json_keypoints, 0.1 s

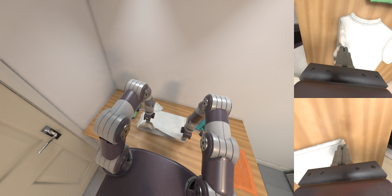R 390 -155 851, -21 0 -98, -98 0 21, 5. L 400 156 921, -11 1 -99, 99 2 -11, 2. Base. Head 20 48. Camera 17 27 1665, 63 23 -74, 34 -94 0
{"right": {"points": [415.1, -154.6, 968.1, 402.4, -154.8, 848.1, 377.6, -154.9, 853.4]}, "left": {"points": [413.3, 155.4, 1040.7, 411.0, 156.3, 920.2, 389.1, 156.0, 922.7]}, "base": [0.0, 0.0, 0.000], "head": [0.348, 0.837]}

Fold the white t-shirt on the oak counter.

{"right": {"points": [430.3, -154.9, 965.9, 415.0, -155.2, 846.1, 388.9, -155.3, 852.4]}, "left": {"points": [450.6, 155.0, 1034.0, 445.9, 156.3, 913.7, 426.1, 155.6, 916.1]}, "base": [0.2, 0.0, 0.000]}
